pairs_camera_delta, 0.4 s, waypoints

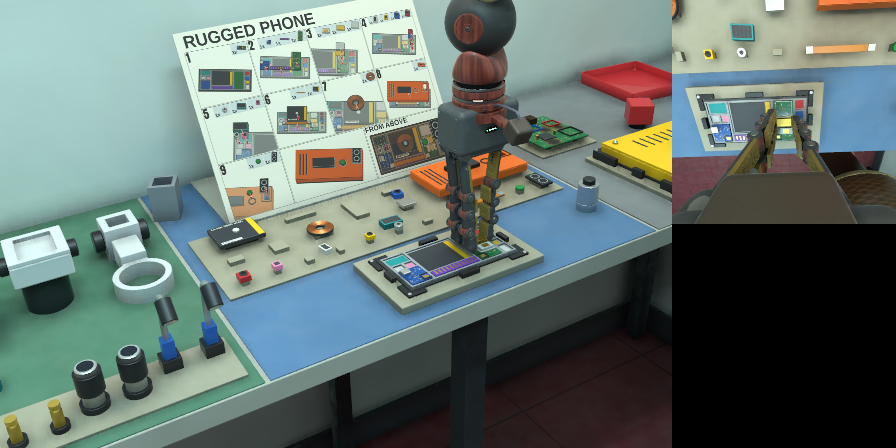R 187 6 1009, 7 88 48, 88 -28 39, 24. Camera 545, -6 -87 -48

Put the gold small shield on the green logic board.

position x=+0 y=+1 z=+1 grip=+5
